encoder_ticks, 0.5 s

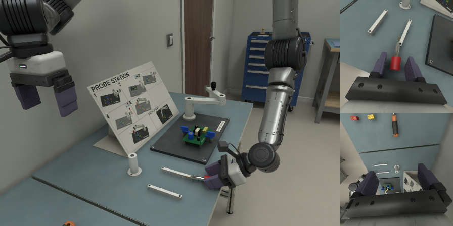R joints 48 25 -57 83 51 -95 44, 562 -163 345, 0 0 -100, 0 -100 0, 94. L joints 0 11 -18 48 91 -56 56, 313 129 24, 16 -84 -52, -98 -19 0, 46. Torso joints 732. Base. Camera 857 232 523, -83 -35 -44, -37 93 -4
2593,2337,1404,2987,2632,966,2548,94,2051,2172,1846,2599,3089,1410,2682,46,732,0,0,2048

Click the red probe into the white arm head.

2593,2337,1404,2987,2632,966,2548,94,2051,2172,1846,2600,3089,1410,2682,0,732,0,0,2048
